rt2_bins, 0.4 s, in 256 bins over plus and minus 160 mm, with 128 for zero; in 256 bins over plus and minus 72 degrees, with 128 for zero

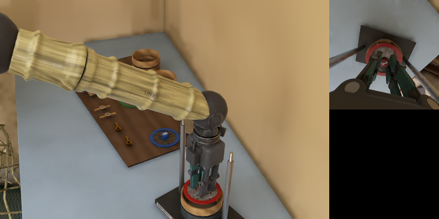R 839 -465 124, 0 0 -100, 55 -83 0, 21. Base. Camera 693 -1276 942, 5 81 -58, 100 -6 0

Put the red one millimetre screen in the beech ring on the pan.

0 128 128 122 129 128 128 255 128 128 128
